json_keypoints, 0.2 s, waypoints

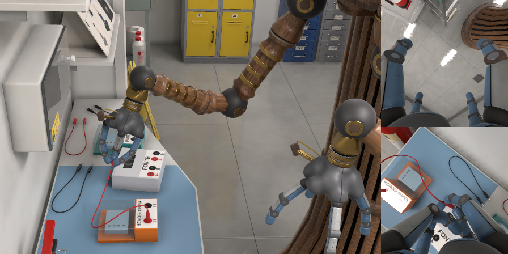R 741 -167 138, 40 18 -90, -28 -91 -31, 0, tips 0 34 121, 10 1 178, 0 45 179, -11 1 178. L 371 455 318, 9 -5 -99, -31 -95 2, 195, tips 0 110 179, 110 0 179, 0 -110 179, -110 0 179. Base. Camera 948 1250 1127, -27 -81 -52, -96 29 3
{"right": {"points": [692.7, -188.7, 245.3, 743.8, -157.9, 140.8, 738.2, -176.1, 134.6], "thumb": [0.0, 34.1, 121.5], "index": [10.3, 0.5, 178.3], "middle": [0.1, 44.8, 178.9], "ring": [-10.7, 0.7, 178.4]}, "left": {"points": [360.7, 461.6, 437.2, 337.5, 352.8, 320.5, 404.6, 557.4, 315.1], "thumb": [0.0, 109.8, 178.8], "index": [109.9, 0.0, 178.8], "middle": [0.0, -109.8, 178.8], "ring": [-109.8, 0.0, 178.8]}, "base": [0.0, 0.0, 0.000]}

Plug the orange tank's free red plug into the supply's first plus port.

{"right": {"points": [602.4, -222.7, 248.0, 672.0, -174.8, 162.2, 664.0, -188.7, 150.3], "thumb": [0.0, 34.6, 121.5], "index": [-2.0, 0.7, 171.1], "middle": [0.0, 44.3, 178.6], "ring": [2.0, 0.7, 171.3]}, "left": {"points": [361.5, 461.2, 436.9, 338.4, 352.5, 320.0, 405.5, 557.2, 315.0]}, "base": [0.1, 0.2, 0.000]}
